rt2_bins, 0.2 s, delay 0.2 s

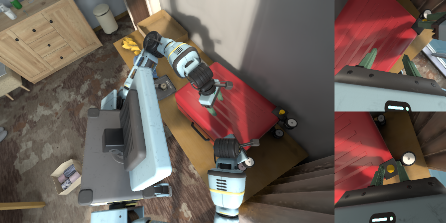R 571 -14 240, 44 13 -89, 28 -96 -1, 34. L 502 171 332, 32 -19 -93, -54 -84 -1, 72. Base. Camera 366 -186 1068, -11 45 -89, 98 -10 -17

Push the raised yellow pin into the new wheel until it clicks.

0 128 128 130 128 128 128 175 128 128 128 128 128 128 88 128 128 128
